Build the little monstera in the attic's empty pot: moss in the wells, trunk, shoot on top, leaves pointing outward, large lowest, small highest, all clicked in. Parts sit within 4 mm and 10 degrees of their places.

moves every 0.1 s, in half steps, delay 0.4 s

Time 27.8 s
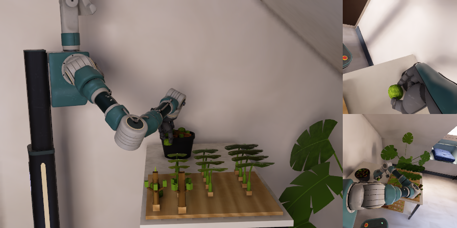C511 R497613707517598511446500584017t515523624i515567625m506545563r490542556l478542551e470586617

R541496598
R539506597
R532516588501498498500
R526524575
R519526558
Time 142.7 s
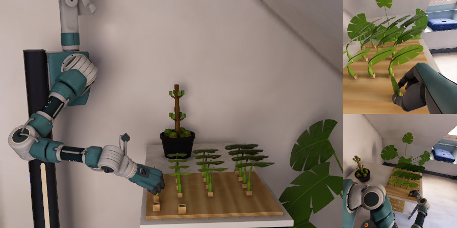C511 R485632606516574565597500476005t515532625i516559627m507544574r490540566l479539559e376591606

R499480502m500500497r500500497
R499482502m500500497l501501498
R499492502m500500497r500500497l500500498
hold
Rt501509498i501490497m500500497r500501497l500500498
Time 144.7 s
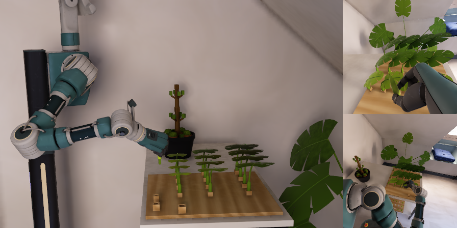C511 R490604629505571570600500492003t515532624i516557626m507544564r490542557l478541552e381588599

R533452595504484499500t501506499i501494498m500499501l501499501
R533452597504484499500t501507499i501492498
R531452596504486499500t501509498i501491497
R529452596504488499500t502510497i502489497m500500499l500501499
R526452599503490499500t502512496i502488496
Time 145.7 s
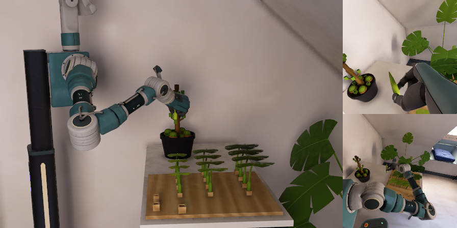C511 R506577679484566573598500521002t516533624i516557626m507544563r490543557l478542551e430577584

R507468569498500499500e573540557
R504468576498502499500t501509497i501491496
R503464586497504497500t501505498i501495498
R498458597497504497500m500500501r500500501l500499501
R498454606494506498500
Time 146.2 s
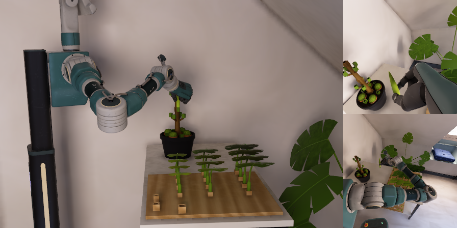C511 R509567699482567572597500524003t516533624i516557626m507545563r490543556l478542551e457567590

R495454607494508498500
R493456606494510498500
R491458605494510498500m499499501r500500501l501500501
R490460603494510498500
R490464598496508499500
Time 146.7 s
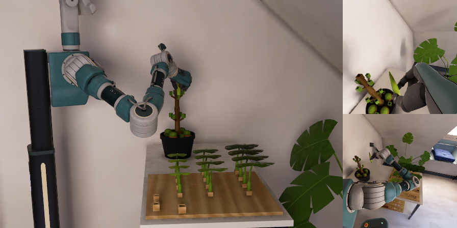C511 R509556724486570570598500519004t516532624i516557625m507545564r490543557l478541552e481574619

R490472586496508499500
R490478573496508499500
R491484559
R494488547498504499500
R497494526
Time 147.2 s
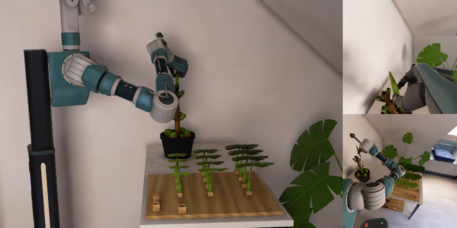C511 R508547747492573568599500512003t516532624i516557625m506544565r490543558l479541553e493569646

hold
hold
hold
hold
hold
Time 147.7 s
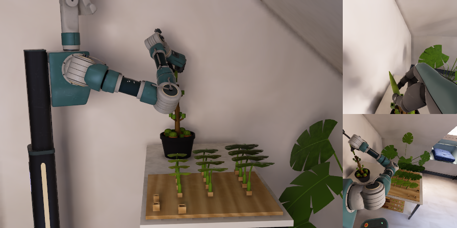C511 R507544759495574567600500508003t516532624i516557625m506544565r490543558l479541553e495563662

hold
R496502501
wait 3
R499508497506502500500e498508487
R500514494511502500500
R500516494508502501500
R498510499
R497508503
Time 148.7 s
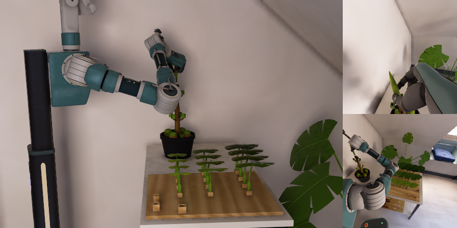C511 R507544759495574567600500508003t516532624i516557625m506544565r490543558l479541553e495564661

R497508501
R496508501
R496508501
R497506501
hold
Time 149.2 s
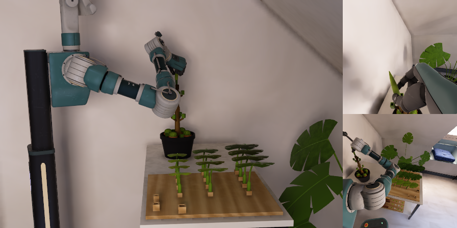C511 R507547758495570571600500507003t516532624i516557625m506544565r490543558l479541553e494567659

hold
hold
R497506501t501510498i502490497
R497512501t501516495i502484494
R496516501t502517494i503483493m500501499r499500499l500500499
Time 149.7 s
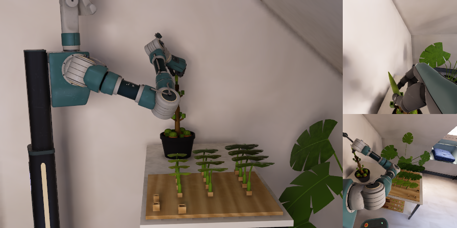C511 R507548758495570571600500507003t516532624i516557625m506544565r490543558l479541553e494568658

R496516501t501517494i503483493
R497516501m500501498r500501498l500501499
R497516501
R497516501
R496518501
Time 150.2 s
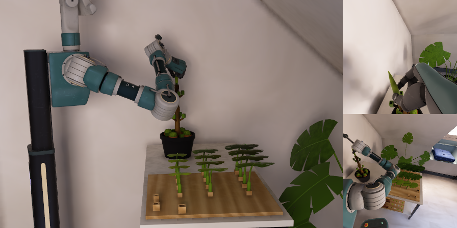C511 R507550758495570571600500507002t516534624i517557625m506545564r490542557l478541552e493569658

R497522503t502521492i504479491
R497526503t501524490i504476489
R497530503t501528488i506472486
R497534503t500530486i506469483
R498538506t500533484i507465480l500500499
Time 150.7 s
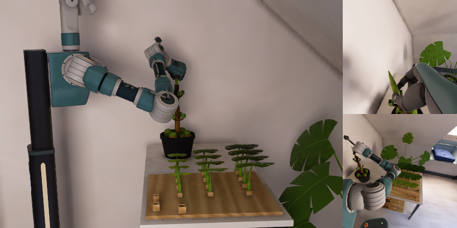C511 R507552758496570572600499507002t517534624i516556625m506545563r490543556l478542551e492571656

R497540508t499534483i507464479
R497538508
R497534508t498534483
R498520510
R498506510
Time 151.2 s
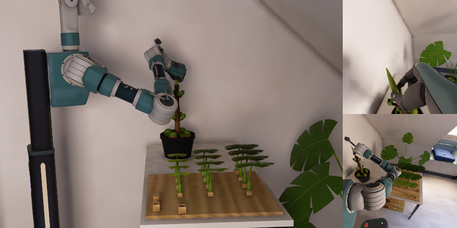C511 R507554757497569573600498506001t522535623i517555625m506545563r490543556l478542551e491573655

R498494510
R497488508
R497488508
hold
Rt502534482
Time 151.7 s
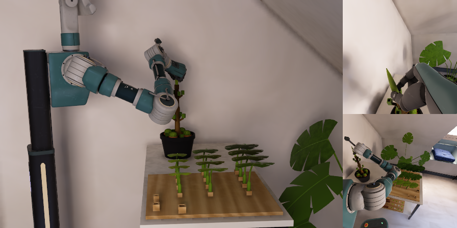C511 R507554757496570571600499507001t521535623i516556625m506545563r490543556l478542551e492572656

Rt503528486i506470482
Rt503523489i505475485l501500501
R494498504t499493503i499501501m500498512r500497510l501497509
R496500501t500505499i501493497m500498510r500497509l501497508e502494494
R498502499500500500500t501512497i502488495m500500503r500499503l500499502
R498502499t501507498i501495497m500500501r500500501l500500501
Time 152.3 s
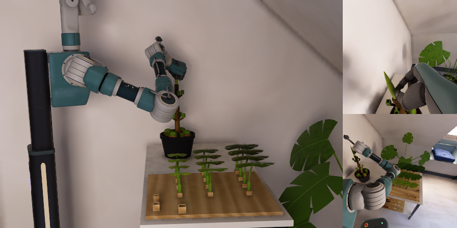C511 R507552757495571571600500506000t516542621i517550624m506545563r490543556l478542551e493571657

R497500503t500494500i499508500m500500502r500500502l500500501
Rt500486501i498517501m500500502r500499503
Rt500485502i498518502m500500502l500500502
Rt501487501i499512501
Rt500495500
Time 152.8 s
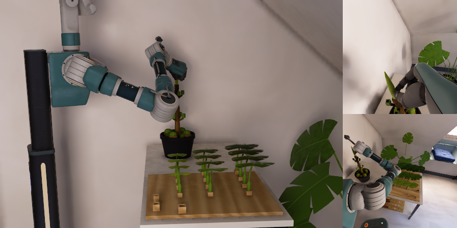C511 R508552756496571570600500506000t515540623i517551624m506543571r490541563l479539557e493570656

Rt500499500i500501500
Rt500501500
Ri500499500
Rt500501500
hold
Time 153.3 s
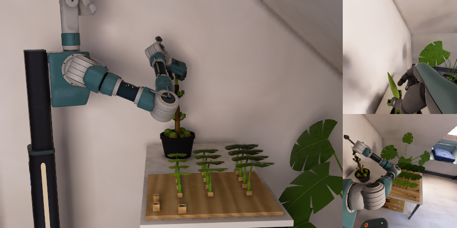C511 R508552757495571571600500506017t515524624i515569625m506543574r490540566l478539560e493570656

hold
R493502506496502499500
R492502510494502498500
R491502512494502500500
R493502508496502501500
hold
R497500503
hold
